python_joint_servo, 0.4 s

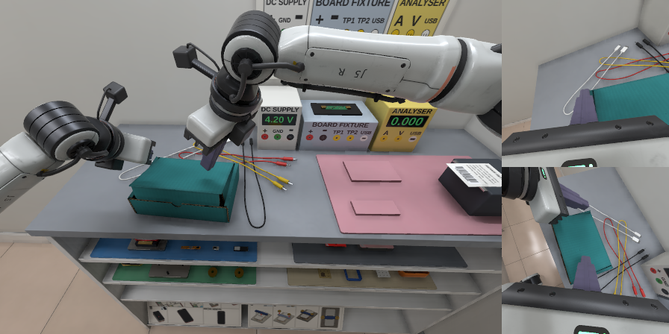R joints 101 17 -89 92 -92 71 25, 515 59 977, 30 33 -89, 79 -61 4, 0. L joints 55 42 -47 112 -145 85 34, 610 223 934, 71 -1 -70, -18 -97 -18, 0. Torso joints 301. Base. Camera 154 -5 1277, 75 -5 -66, -7 -100 0
right.servo_j([1.767, 0.293, -1.552, 1.613, -1.607, 1.232, 0.436])
right.gripper.move(0.000)
left.servo_j([0.952, 0.741, -0.814, 1.947, -2.526, 1.483, 0.592])
left.gripper.move(0.000)
torso.move(0.301)
base.move(0.000, 0.000, 0.000)

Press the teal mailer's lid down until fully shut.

right.servo_j([1.723, 0.239, -1.527, 1.506, -1.532, 1.231, 0.252])
left.servo_j([0.918, 0.737, -0.832, 1.939, -2.561, 1.449, 0.605])
